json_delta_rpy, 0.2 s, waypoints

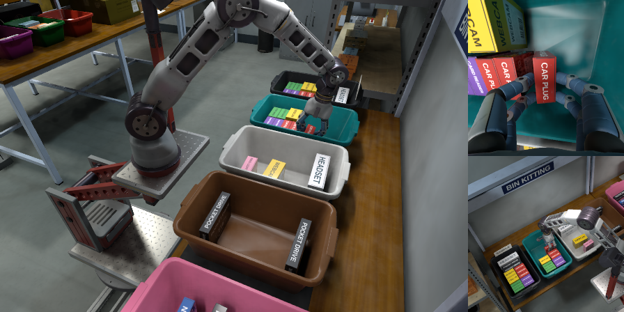R 735 317 102, -15 0 -99, 99 -3 -15, 28, tips 18 -23 146, 18 21 146, -18 21 146, -18 -23 146. Base. Camera 836 -613 731, -31 70 -64, 92 40 0

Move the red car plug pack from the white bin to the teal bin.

{"arm": {"position": {"x": -0.9, "y": 0.2, "z": -1.2}, "grip": 0.24, "thumb": {"thumb_x": 0.0, "thumb_y": -1.0, "thumb_z": 0.0}, "index": {"index_x": 0.0, "index_y": 1.0, "index_z": 0.0}, "middle": {"middle_x": 0.0, "middle_y": 1.0, "middle_z": 0.0}, "ring": {"ring_x": 0.0, "ring_y": -1.0, "ring_z": 0.0}}, "base": {"forward": 0.0, "left": -0.2, "turn_left": 0.0}}
